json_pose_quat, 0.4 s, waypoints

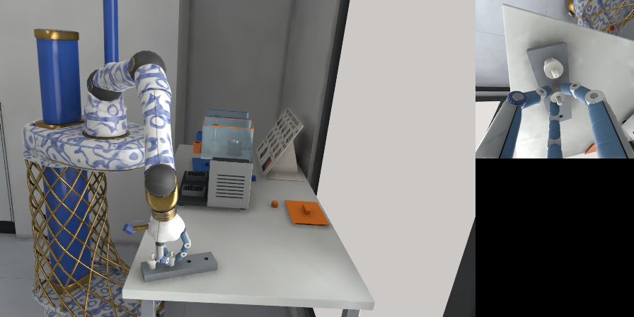R 519 -233 772, -5 25 -97, -16 95 26, 21, tips 0 -14 147, 18 10 148, -19 10 148. Base. Camera 1026 -928 1349, -41 85 -32, 89 46 9
{"arm": {"position": [0.519, -0.233, 0.772], "rotation": [0.015, 0.083, -0.988, -0.128], "gripper": 0.021, "thumb": [0.000, -0.014, 0.147], "index": [0.018, 0.010, 0.148], "middle": [-0.019, 0.010, 0.148]}, "base": [0.000, 0.000, 0.000]}

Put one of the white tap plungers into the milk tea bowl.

{"arm": {"gripper": 0.003, "thumb": [0.000, -0.001, 0.139], "index": [-0.003, -0.001, 0.136], "middle": [0.002, -0.001, 0.137]}}
